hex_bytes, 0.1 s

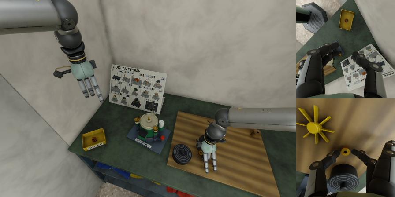R 300 742 306, 0 100 0, 21 0 -98, 30, tips 0 -25 145, 23 99 132, 0 23 147, -23 99 132. L -260 393 446, 0 100 0, -51 0 86, 35, tips 0 27 145, 23 -26 146, 0 -26 146, -23 -103 129. Base. Head -1 45. Camera 1619, 0 71 70, 100 0 0

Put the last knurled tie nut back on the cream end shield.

800800800800800800C34800800800800800800800800800800800800800800800800800800B8B800800800800800800800800800800800800800800800800800
